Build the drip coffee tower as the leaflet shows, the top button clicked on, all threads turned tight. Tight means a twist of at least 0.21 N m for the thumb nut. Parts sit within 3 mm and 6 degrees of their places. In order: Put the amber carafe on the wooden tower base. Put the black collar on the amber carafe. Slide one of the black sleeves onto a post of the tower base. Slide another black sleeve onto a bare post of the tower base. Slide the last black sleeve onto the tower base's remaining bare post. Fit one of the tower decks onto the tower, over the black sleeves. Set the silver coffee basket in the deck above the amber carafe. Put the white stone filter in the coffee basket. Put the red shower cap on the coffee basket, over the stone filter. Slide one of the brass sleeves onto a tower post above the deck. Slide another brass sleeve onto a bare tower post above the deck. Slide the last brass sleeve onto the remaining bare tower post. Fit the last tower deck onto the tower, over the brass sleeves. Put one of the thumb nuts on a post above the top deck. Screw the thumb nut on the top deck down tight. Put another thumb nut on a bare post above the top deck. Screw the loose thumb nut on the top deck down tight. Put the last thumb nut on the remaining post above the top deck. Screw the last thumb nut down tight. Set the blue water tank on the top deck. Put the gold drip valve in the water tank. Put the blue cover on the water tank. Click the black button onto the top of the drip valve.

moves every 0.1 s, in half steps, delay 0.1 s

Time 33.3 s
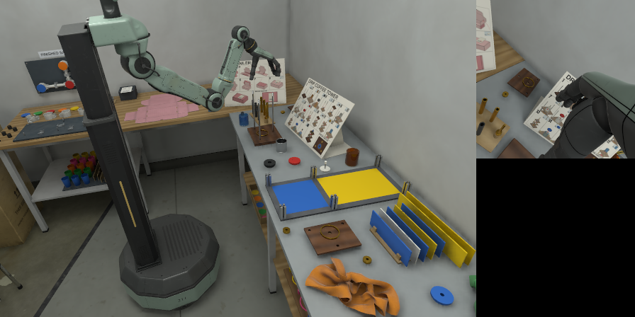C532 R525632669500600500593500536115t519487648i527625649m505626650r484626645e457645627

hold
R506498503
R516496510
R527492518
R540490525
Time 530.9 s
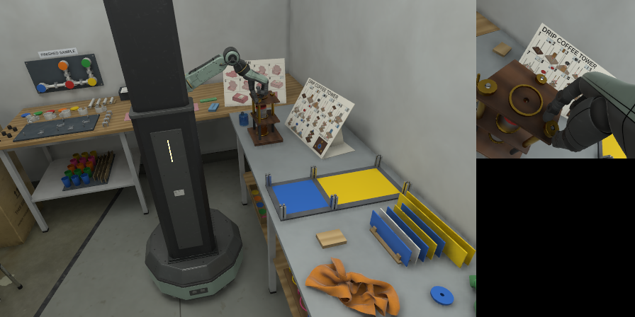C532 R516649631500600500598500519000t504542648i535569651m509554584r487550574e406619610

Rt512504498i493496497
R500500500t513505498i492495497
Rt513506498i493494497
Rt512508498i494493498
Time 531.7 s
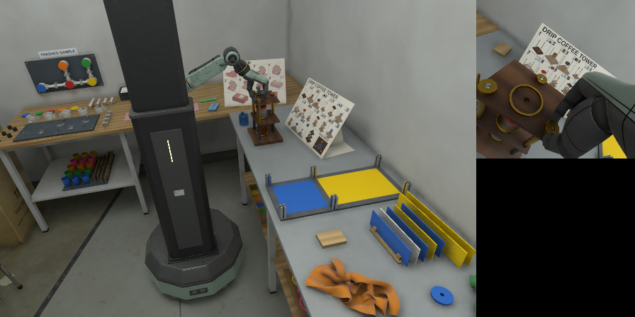C532 R516649631500600500598500519012t520534649i521577651m509554584r487550574e406619610

Rt496497500i504503500
Rt488501500i510499500
Rt483506500i516494500
Rt484510499i514491499
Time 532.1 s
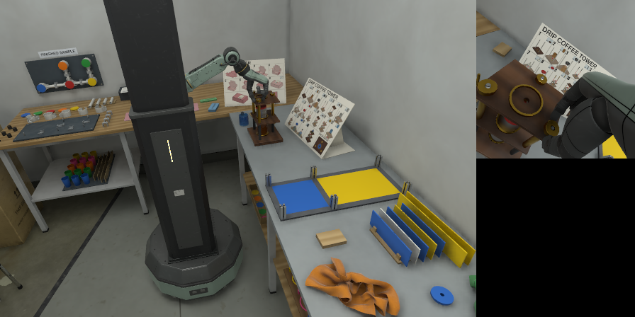C532 R516649631500600500598500519015t513532649i528579651m509554584r487550574e406619610

Rt492510499i507491499
Rt501510499i499491499
Rt507509499i495491498
Rt509506500i495493499
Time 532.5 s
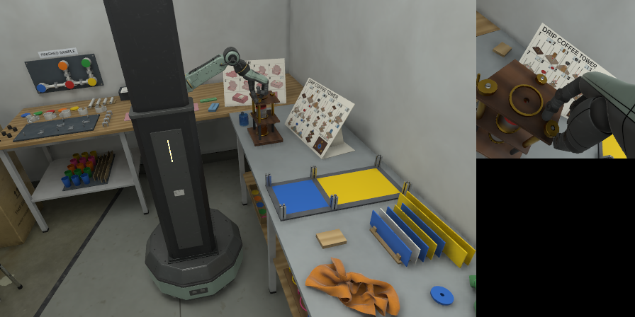C532 R516649631500600500598500519000t502542648i537568650m509554584r487550574e406619610

Ri495494498
Rt509504500i495495498
Rt510504499i494496497
Rt512504499i494496498
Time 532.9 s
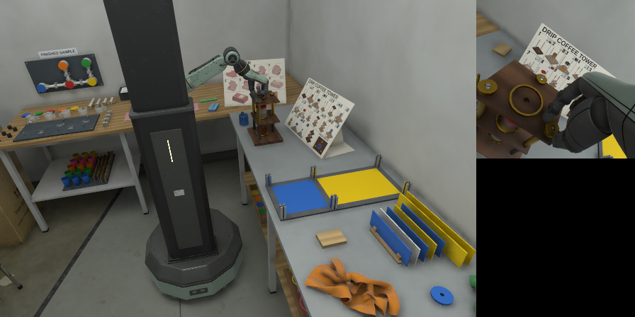C532 R516649631500600500598500519001t505541648i534570650m509554584r487550574e406619610

Rt513505498i493495497
Rt513506498i493495498
Rt513507498i493493498
Rt511509498i495492498
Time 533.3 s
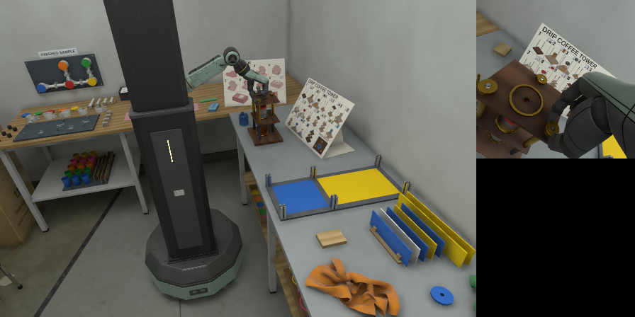C532 R516649631500600500598500519009t513536648i526575651m509554584r487550574e406619610

Rt506500500i496500500
Rt503498499i498502499
Rt502496499i499504499
Rt499497499i502503499
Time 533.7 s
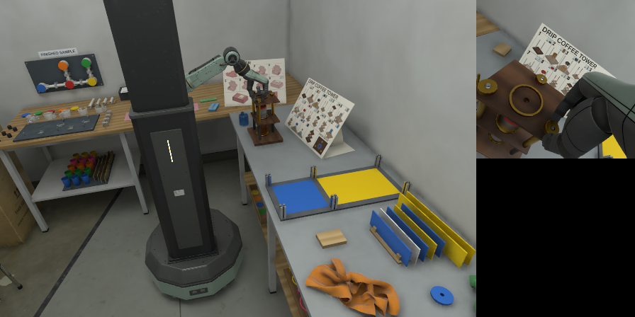C532 R516649631500600500598500519013t520533648i520577650m509554584r487550574e406619610

Rt492499500i508501500
Rt485504500i514496500
Rt483509500i516492500
Rt488510500i510491500
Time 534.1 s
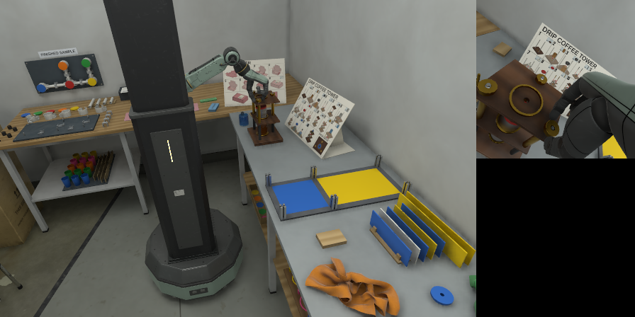C532 R516649631500600500598500519013t509533648i532577650m509554584r487550574e406619610

Rt497510500i502492499
Rt505510500i496491499
Rt508509499i494491498
Rt509505500i495494499
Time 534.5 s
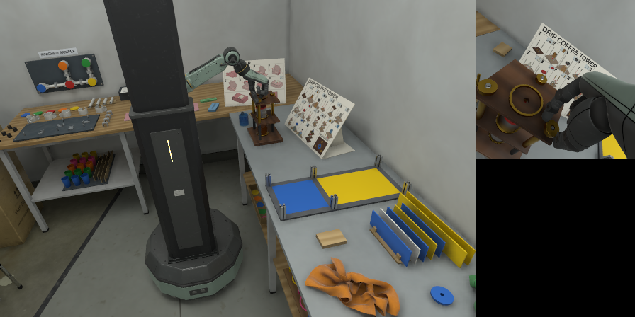C532 R516649631500600500598500519000t503543648i537568650m509554584r487550574e406618610

Ri495495498
Rt510504499i495495497
Rt511504498i494496497
Rt513504498i493496497
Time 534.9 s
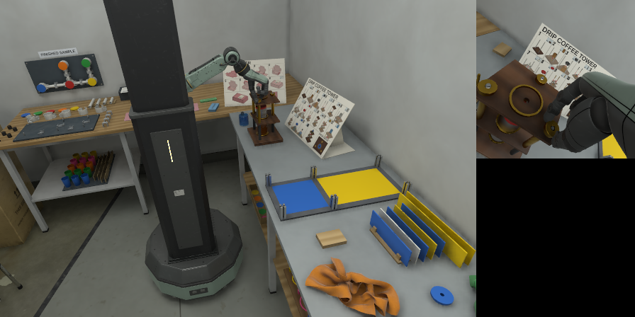C532 R516649631500600500598500519002t505540648i533570650m509554584r487550574e406619610

Rt513505498i492495498
Rt513507498i493494498
Rt512508498i495493498
hold
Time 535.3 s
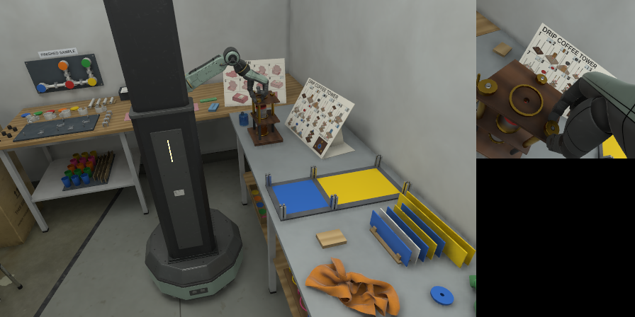C532 R516649631500600500598500519010t515535648i524575651m509554584r487550574e406619610

Rt504500500i498501500
Rt502497500i498504500
Rt501496500i499504500
Rt495498499i505502499
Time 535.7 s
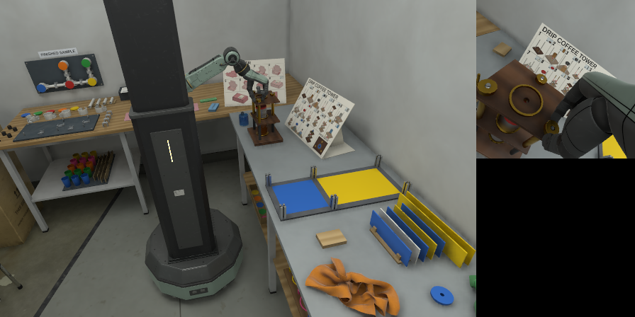C532 R516649631500600500598500519014t520533649i520578651m509554584r487550574e406619610

Rt487502500i512498500
Rt482507500i516494500
Rt485509500i513492500
Rt494509499i505491499
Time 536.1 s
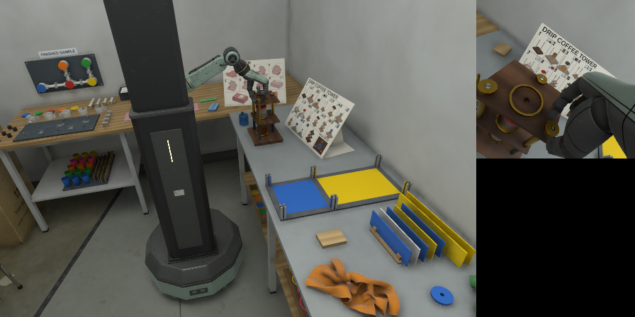C532 R516649631500600500598500519010t505535649i535576651m509554584r487550574e406619610

Rt503510499i498491498
Rt508510499i495490498
Rt509506500i495493499
Ri495494499
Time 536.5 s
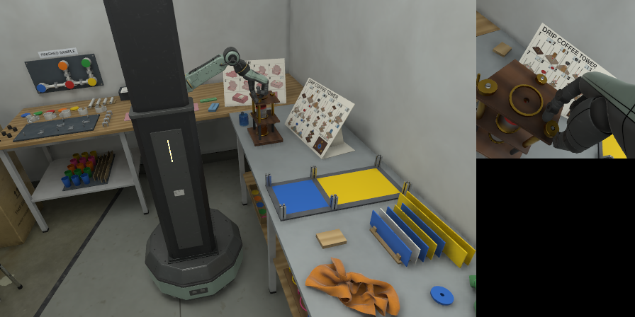C532 R516649631500600500598500519000t503542648i536568650m509554584r487550574e406618610

Rt509505500i495495498
Rt510504499i494496497
Rt512504498i493496497
Rt514505498i493495497
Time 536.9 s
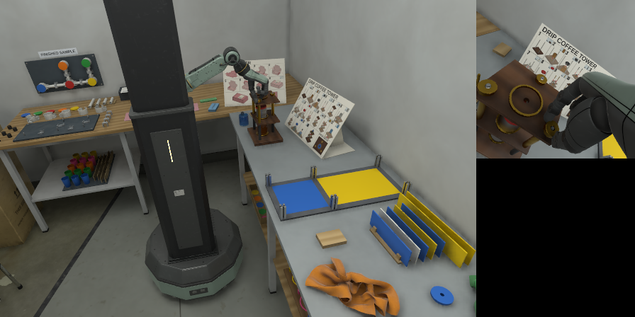C532 R516649632500600500598500519004t506540648i532571650m509554584r487550574e406619610

Rt514506498i493494498
Rt513508498i494493498
hold
Rt505500500i497500500
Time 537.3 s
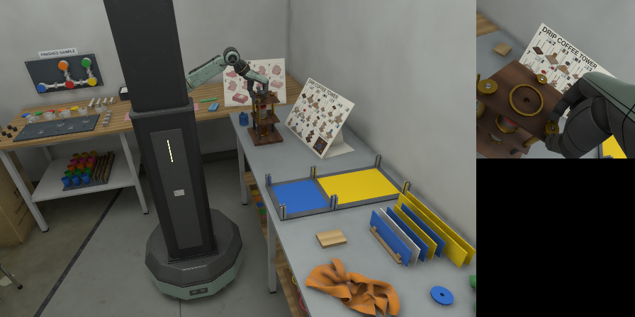C532 R516649631500600500598500519010t517535649i523575651m509554584r487550574e406619610

Rt503498499i498503499
Rt502496499i499504499
Rt497497499i502503499
Rt489500500i509500500
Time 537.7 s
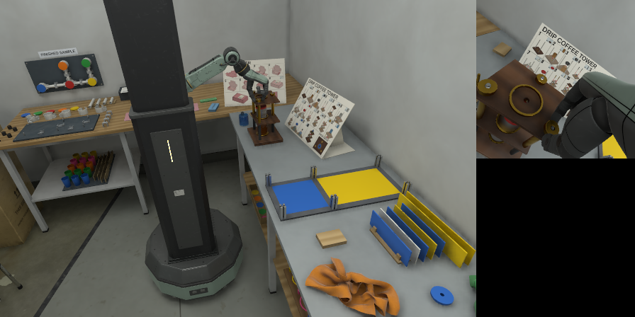C532 R516649631500600500598500519015t521532648i521579650m509554584r487550574e406619610

Rt483505500i515495500
R500500500t484509500i516492500
Rt491510500i509491500
Rt500510500i501491499
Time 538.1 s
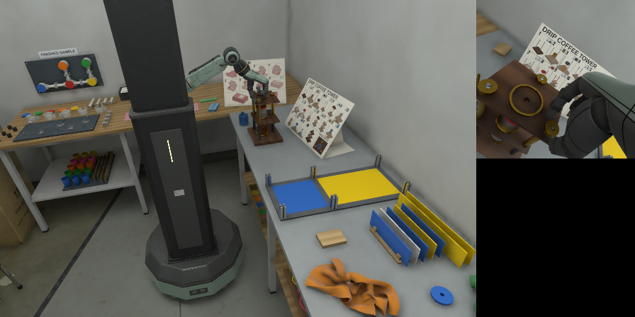C532 R516649631500600500598500519007t503537648i538574650m509554584r487550574e406619610

Rt506510499i495490498
Rt508509499i494491498
Rt508505500i495494499
Rt509504500i495495498
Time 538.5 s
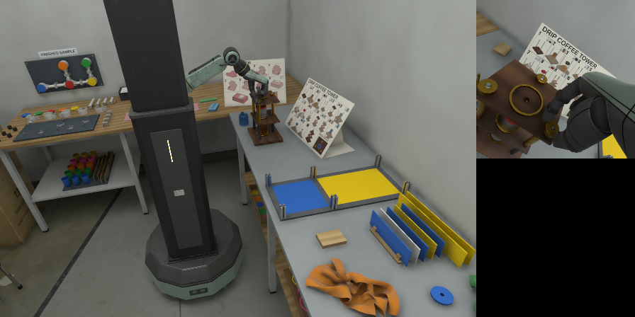C532 R516649631500600500598500519000t504543648i536568650m508554584r487550574e406619610

Rt510504499i494496497
Rt511504498i493496497
Rt513505498i493496497
Rt514506498i493495498
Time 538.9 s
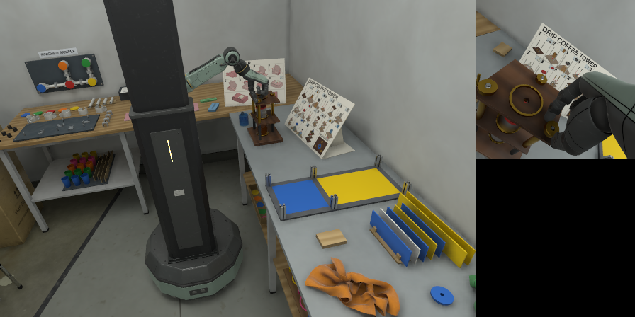C532 R516649631500600500598500519005t507539648i531572650m509554584r487550574e406619610

Rt513507498i493494498
Rt512508498
hold
Rt504499500i498502500
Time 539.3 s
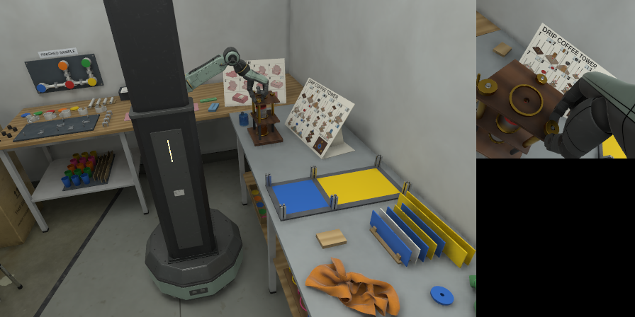C532 R516649631500600500598500519010t519535648i522576650m509554584r487550574e406619610

Rt502496500i499504500
Rt499496500
Rt493498500i506502500
Rt485503500i513497500
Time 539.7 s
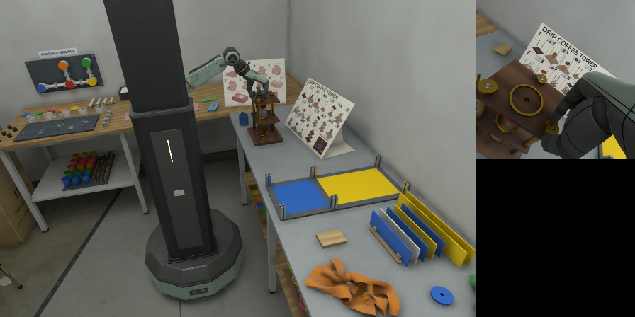C532 R516649631500600500598500519016t520531649i521579650m509554584r487550574e406619610

Rt482508500i516493500
Rt487510499i512491499
Rt496510499i504491499
Rt504510499i497491498
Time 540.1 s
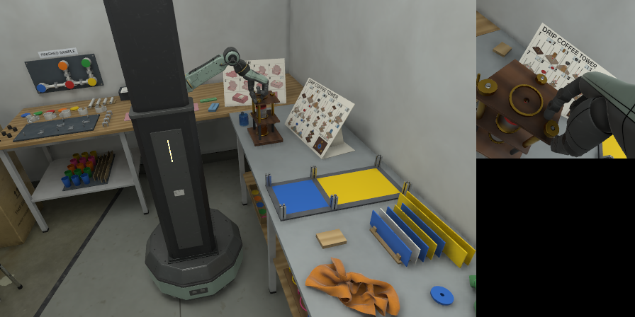C532 R516649631500600500598500519004t501539648i538572650m509554584r487550574e406619610

Rt508509499i494491498
Rt509506500i495494499
Rt509505500
Rt509504500i495495498
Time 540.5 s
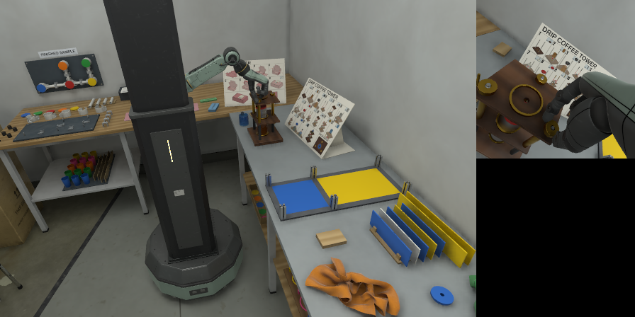C532 R516649631500600500598500519000t504542648i535569650m509554584r487550574e406618610

R500502500t511504499i494496497
Rt512504498i492496497
Rt513505498i492495497
Rt514506498i493494498
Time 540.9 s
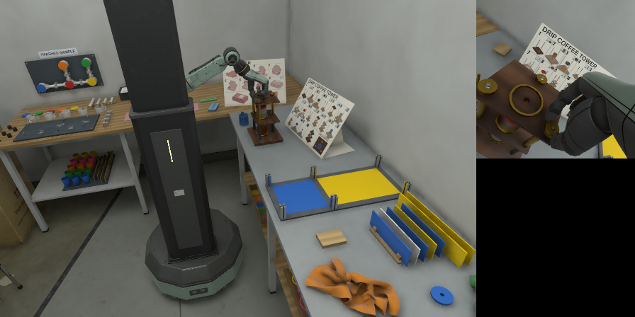C532 R516649631500600500598500519006t509538648i529573650m509554584r487550574e406619610

Rt512508498i494493498
Rt510509498
Rt505500500i498501500
Rt503497500i499503500
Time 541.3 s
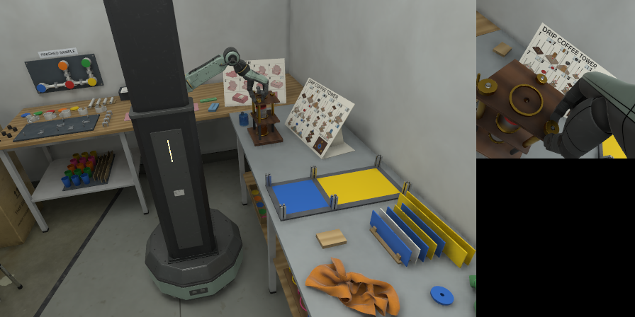C532 R516649631500600500598500519011t519535649i521576651m509554584r487550574e406619610

Rt501496499i499504499
Rt496497499i503503499
Rt488501500i510499500
Rt483506500i516494500
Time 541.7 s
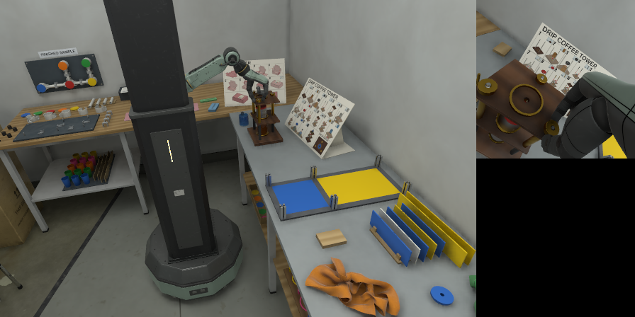C532 R516649631500600500598500519016t518531648i522580650m509554584r487550574e406619610

Rt484509500i515491500
Rt492510500i507491500
Rt501510500i499491499
Rt507510499i494491498
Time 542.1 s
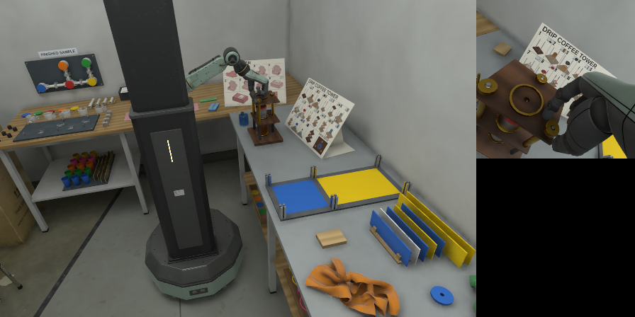C532 R516649631500600500598500519002t501541648i538570650m509554584r487550574e406619610

Rt510506500
hold
Rt509504499i496495498
Rt510504499i494495498
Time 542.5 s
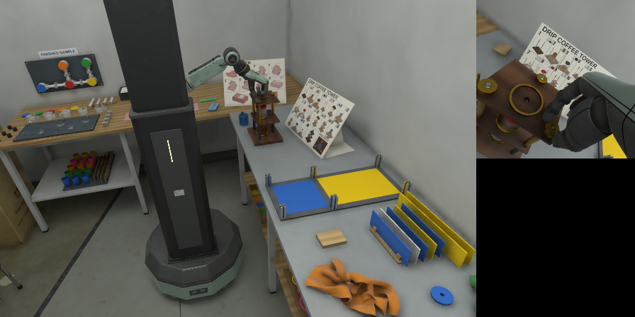C532 R516649631500600500598500519000t504542649i535569650m509554584r487550574e406619610

Rt512504498i493496497
Rt512505498i492495497
Rt513506498i493494497
Rt512507498i493493498
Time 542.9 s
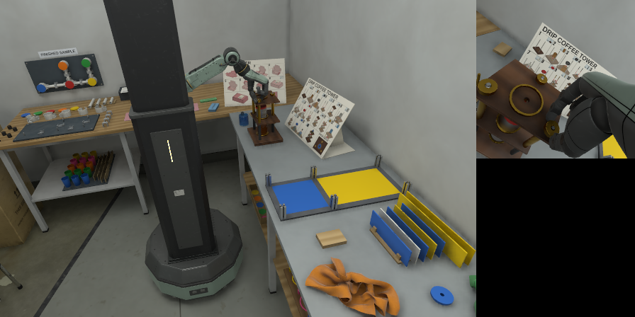C532 R516649631500600500598500519008t511537648i528574650m509554584r487550574e406619610

Rt511509498
Rt506500500i496500500
Rt504498500i499502500
Rt502496499i499504499
